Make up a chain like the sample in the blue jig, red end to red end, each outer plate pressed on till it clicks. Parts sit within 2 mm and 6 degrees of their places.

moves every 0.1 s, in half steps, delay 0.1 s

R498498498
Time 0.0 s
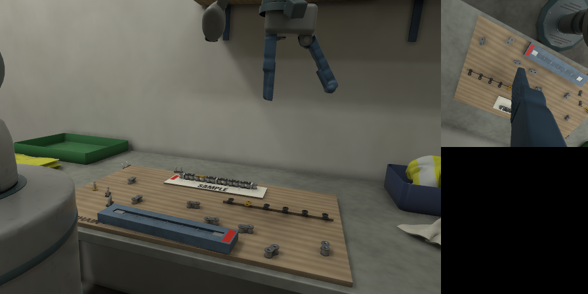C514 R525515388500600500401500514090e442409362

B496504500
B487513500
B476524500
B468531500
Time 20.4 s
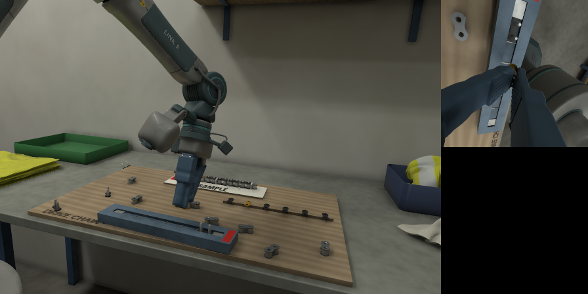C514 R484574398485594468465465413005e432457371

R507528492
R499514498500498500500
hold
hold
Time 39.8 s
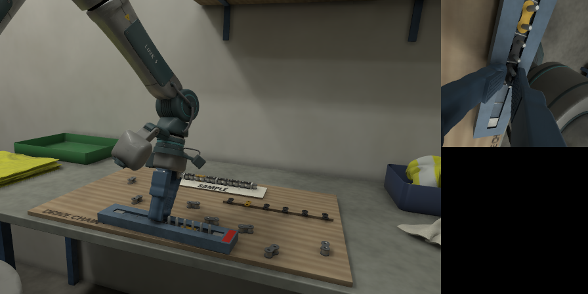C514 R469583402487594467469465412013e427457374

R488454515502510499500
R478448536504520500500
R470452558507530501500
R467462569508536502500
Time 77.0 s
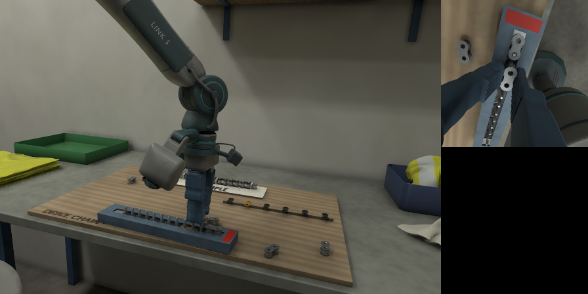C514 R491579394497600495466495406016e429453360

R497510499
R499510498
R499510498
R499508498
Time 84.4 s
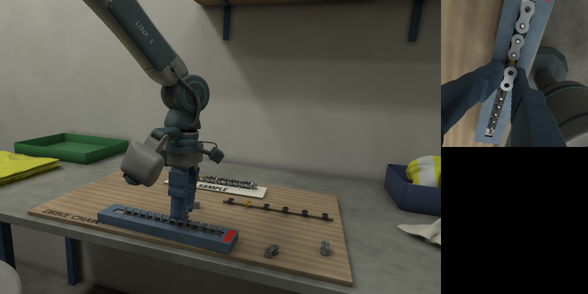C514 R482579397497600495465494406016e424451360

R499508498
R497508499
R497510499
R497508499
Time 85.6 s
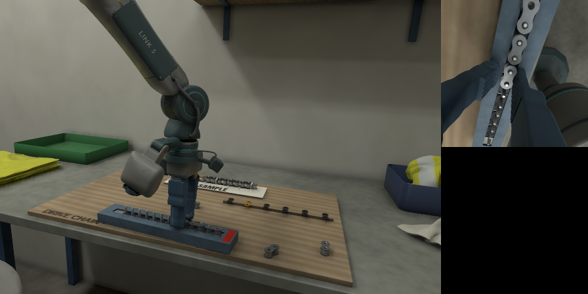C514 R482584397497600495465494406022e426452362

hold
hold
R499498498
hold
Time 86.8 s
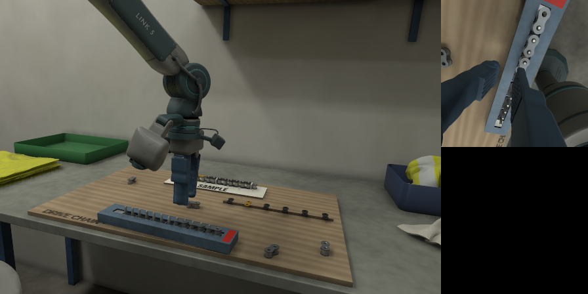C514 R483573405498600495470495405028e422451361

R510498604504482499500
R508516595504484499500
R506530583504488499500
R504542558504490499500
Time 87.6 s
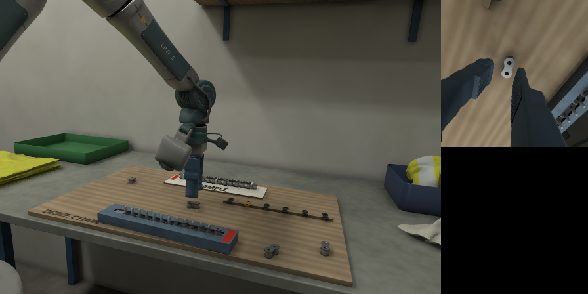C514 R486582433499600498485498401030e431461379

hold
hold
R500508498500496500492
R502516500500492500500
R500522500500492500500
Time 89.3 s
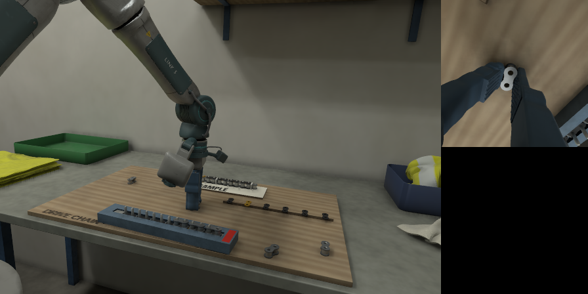C514 R486590433500600498489498401016e434464382

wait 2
R498488498
R498472498
R495448492500502500500
R490434479500504500500
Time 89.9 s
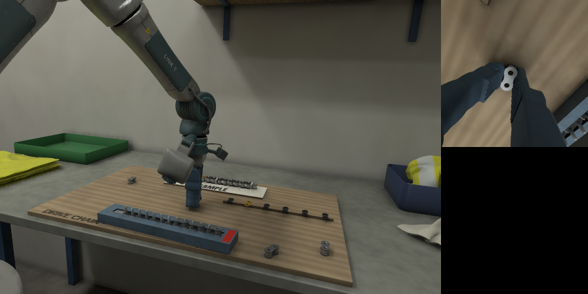C514 R486586432499600498489498401016e432462380

R481428454498510500500
R471432431498514500500
R463446412496518501500
R459466404496520503500
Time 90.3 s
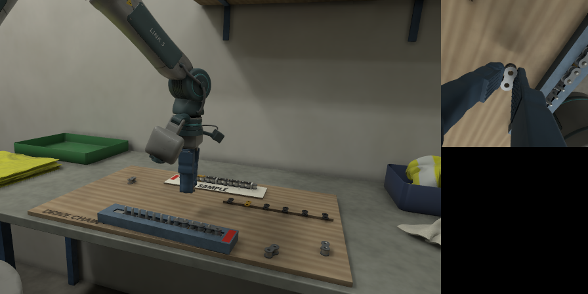C514 R482574423500600498482498402016e426455372

R460488404495520503500
R464504412495518503500
R469520430496516501500
R478530451498510501500
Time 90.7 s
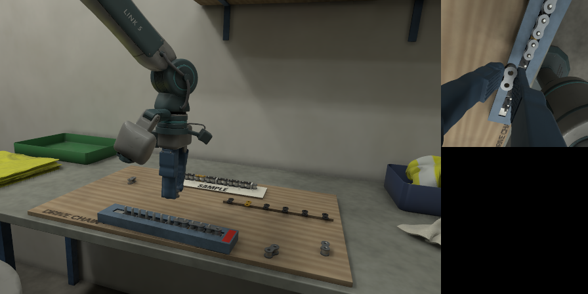C514 R475572405498600496469495405016e418449361

R489530474498506501500
R496522491
R497512499
hold
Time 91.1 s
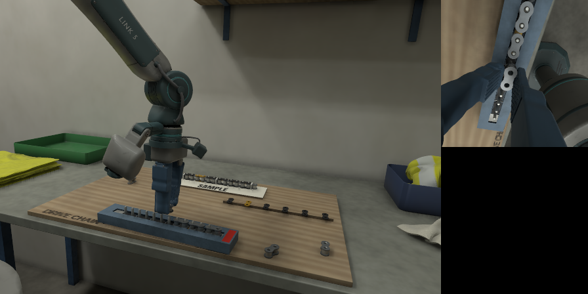C514 R473578400497600495465494406016e418449360

hold
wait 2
R499500498
R499504496
R499508496
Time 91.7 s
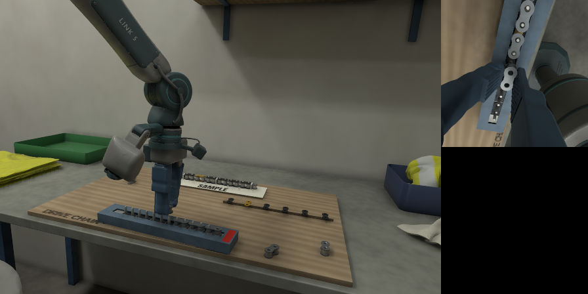C514 R473578400497600495465494406016e419449360

R497510499
R497510499
R497508499
R499508498
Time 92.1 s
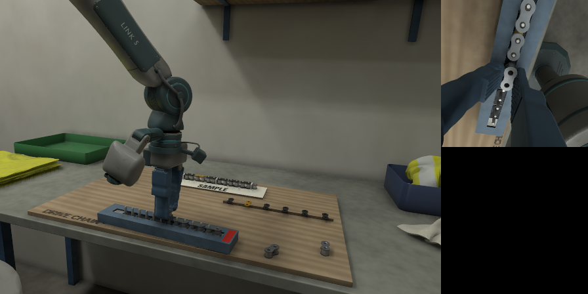C514 R473581400497600495465494406016e420450361

R497508499
R497510499
R497508499
R499504498500500500510
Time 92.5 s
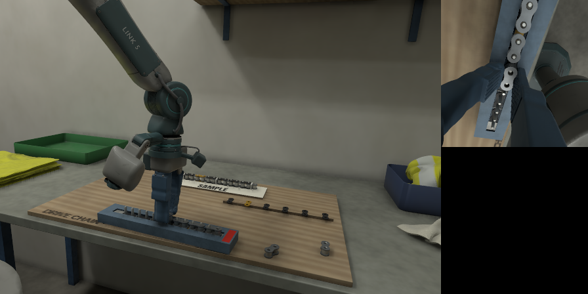C514 R473583400497600495465494406016e421450362

R499500498500500500506
hold
R497498499
hold
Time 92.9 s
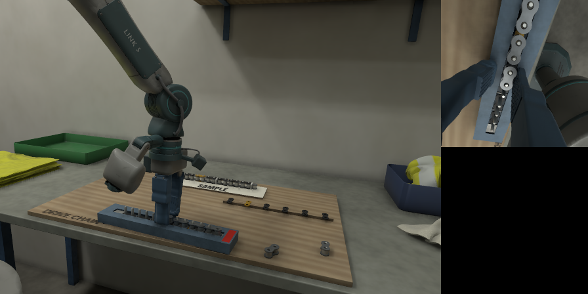C514 R473584400497600495465494406025e422451362

hold
hold
R498498501
hold
hold
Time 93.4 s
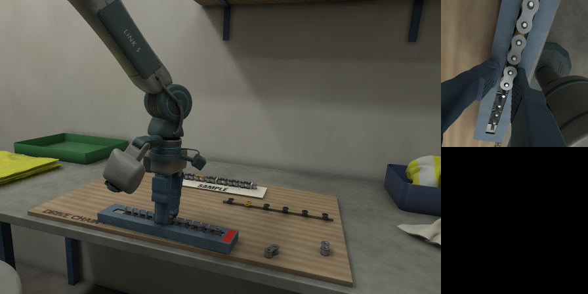C514 R473584400497600495465494406022e422451362

hold
hold
R499482498
R496466500500502500508
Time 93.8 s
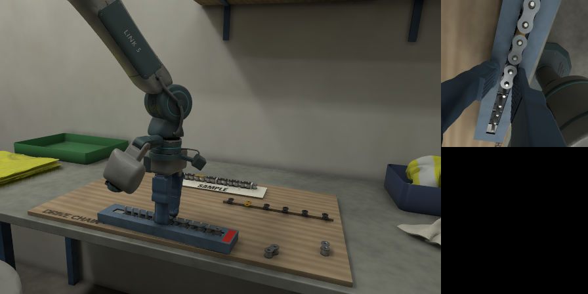C514 R473584400497600495465494406022e422451362

R487450516500510500500
R474446538500522500500
R467452560502532499500
R460464570502538499500
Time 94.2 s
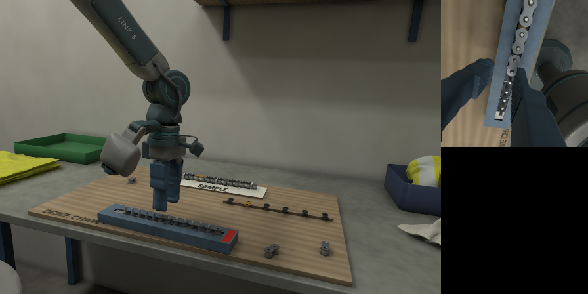C514 R471576404497600495459494409030e417449360

R458476573502540499500
R457482573502540499500
R455486574503540500500
R457488575503542500500
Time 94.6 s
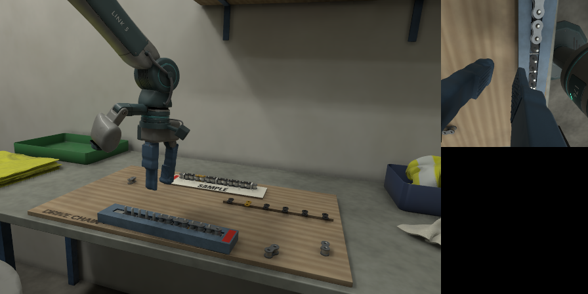C514 R463570419497600496436495424030e413449364

R456490575503542500500
R457494574503540500500
R457496575503540500500
R457498575502540501500
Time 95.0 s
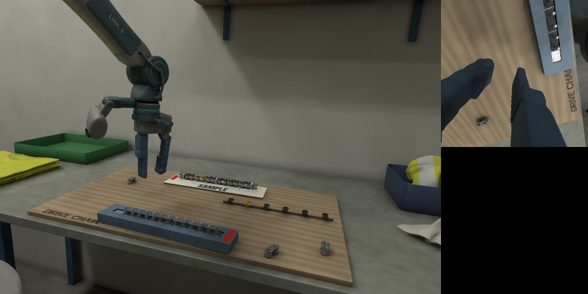C514 R454569434497600498416496445030e412450370

R457500575502540501500
R457502575503540499500
R458504574503542499500
R457506575502542499500
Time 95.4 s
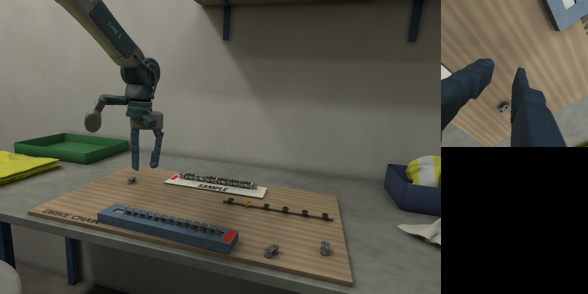C514 R446569450497600499404497471030e411453378

R458510575502540498500
R458516575502540500500
R459522573502540500500
R460528572502540500500
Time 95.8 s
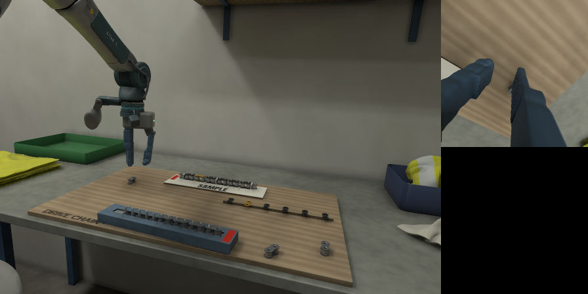C514 R437572467497600500400497504030e409460391

R466538559502532498500
R474542544502524500500
R486538523502512500500
R496526507
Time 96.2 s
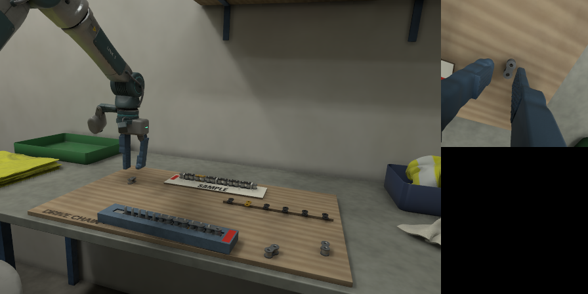C514 R431579478498600500403498523030e408465399

R499512498
hold
hold
R501506498500502500492
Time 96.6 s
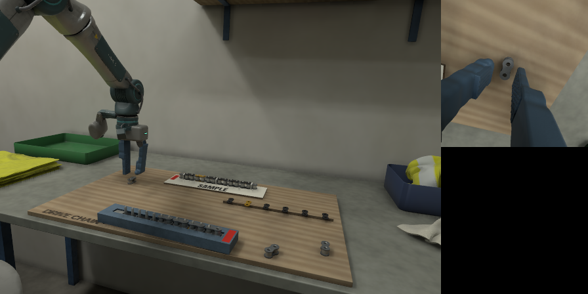C514 R431583479498600500403498525030e409467401

R503516497
R503524497
R501524498
R499520498
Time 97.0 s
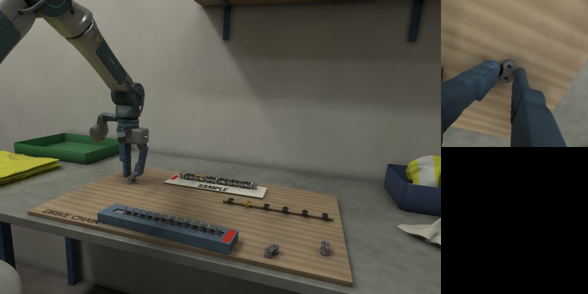C514 R431586479498600500403498526022e409468402

R499516498
R499510498
R499508498
hold
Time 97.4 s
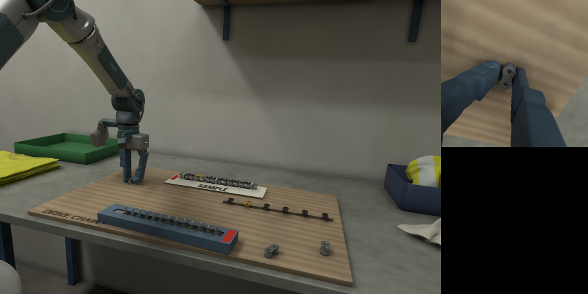C514 R431590479498600500403498526022e410469404

hold
R499502498500500500490
hold
hold
hold
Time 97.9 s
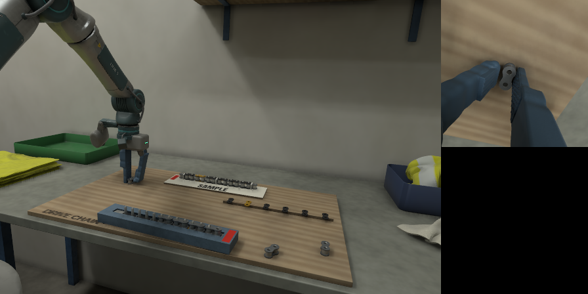C514 R431590479498600500403498526022e410469404

R499502498500500500493
hold
hold
R499502498500500500504
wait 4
R499488498
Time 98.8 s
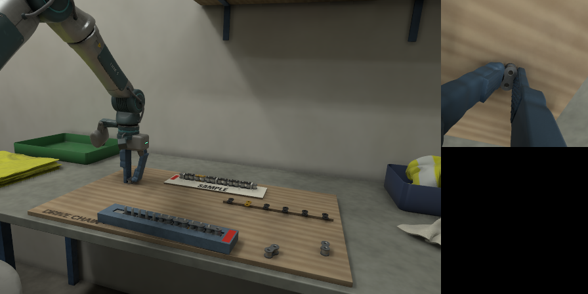C514 R431590479498600500403498526016e410469404

R501472496
R505446482500492500500
R513432465500482500500
R521432445500470502500
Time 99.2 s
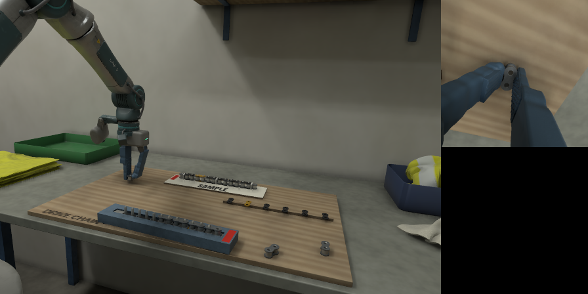C514 R432586478498600500403498524016e409467401

R527446433500464502500
R529460427498460500500
R530468427498460500500
R531476428498460500500
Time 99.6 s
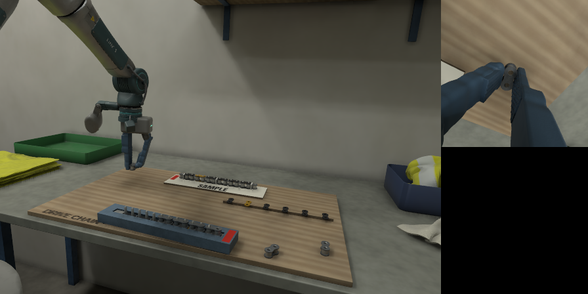C514 R437574465497600501400497501016e410458389

R531480426498460502500
R530484425498458502500
R531486427498458500500
R531488426498460499500
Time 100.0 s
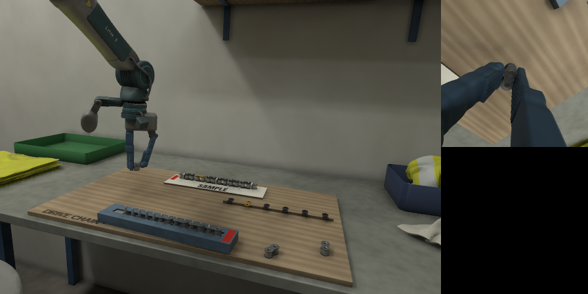C514 R443570451496600500404496472016e410453379

R529490426498460499500
R529494425497460501500
R530496427497460501500
R531498428497460501500
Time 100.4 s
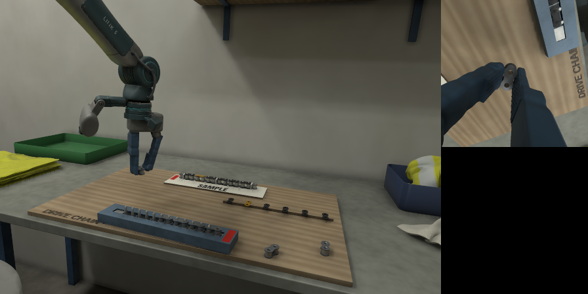C514 R450569436496600499416496446016e410450370

R531500426498460499500
R529502425498458499500
R530504426497458500500
R531508427497460500500
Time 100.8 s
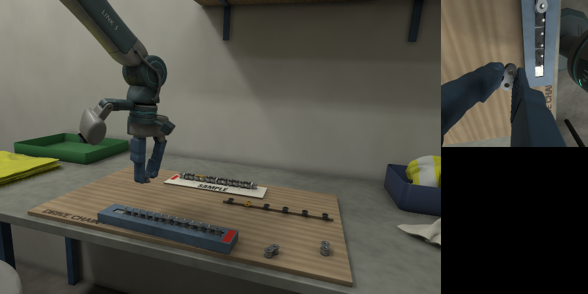C514 R457569420496600497438495422016e411448362

R531514429498462501500
R525524436497464499500
R521530447499470498500
R511530468499482498500
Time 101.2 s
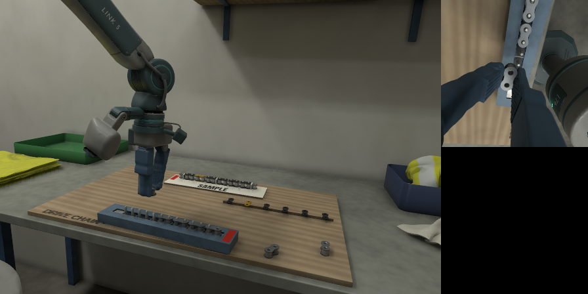C514 R462572408496600496458494409016e412447359

R503524486
R499514498
R497504499
hold
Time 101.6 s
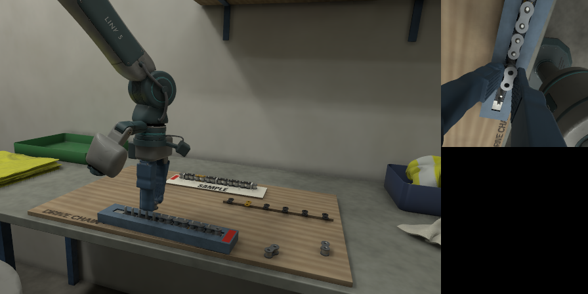C514 R464578404497600495466494406016e414448360

hold
hold
R497500499
R497504499
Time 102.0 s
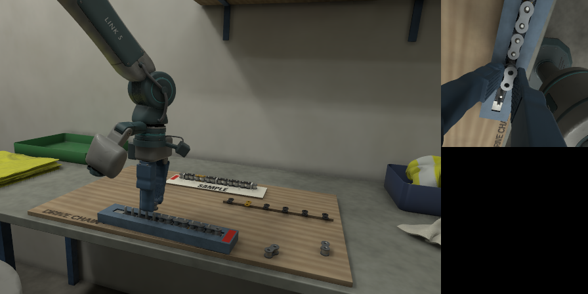C514 R464578404497600495465494406016e414448360

R497508499
R497510499
R497510499
R497510499
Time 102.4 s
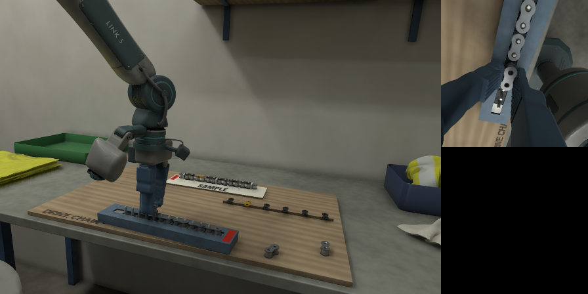C514 R464580404497600495465494406016e415448361

R497508499
R499510498
R499508498
R499508496
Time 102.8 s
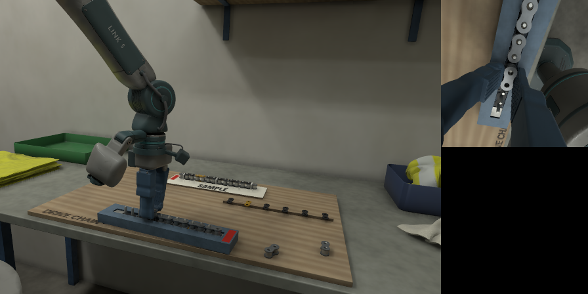C514 R464583404497600495465494406016e416449362

R497504497500500500510
R497502499500500500506
hold
hold
